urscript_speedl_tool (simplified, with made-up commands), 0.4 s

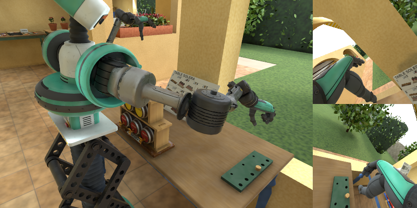R 463 452 757, 22 97 6, 96 -23 15, 35, tips 15 23 124, 24 72 125, 6 73 125, -10 40 66, -21 39 59. L -48 159 1348, 35 82 45, -62 56 -55, 96, tips 15 14 122, 21 -107 124, 4 -107 125, -12 -108 121, -28 -106 101. Base. Camera 712, 1 44 90, 100 -2 0

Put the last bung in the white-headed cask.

right: speedl(in_tool([-0.077, -0.012, 0.223, 0.28, -0.07, 0.36]), a=5)
right: rq_move(155)
right: set_thumb([0.000, 0.000, 0.000])
right: set_index([0.000, 0.000, 0.000])
right: set_middle([0.000, 0.000, 0.000])
right: set_ring([0.000, 0.000, 0.000])
right: set_little([0.000, 0.000, 0.000])
left: speedl(in_tool([0.000, 0.000, 0.000, 0.00, 0.00, 0.00]), a=5)
left: rq_move(0)
left: set_thumb([0.000, 0.000, 0.000])
left: set_index([0.000, 0.000, 0.000])
left: set_middle([0.000, 0.000, 0.000])
left: set_ring([0.000, 0.000, 0.000])
left: set_little([0.000, 0.000, 0.000])
set_base([0.000, 0.000, 0.000])
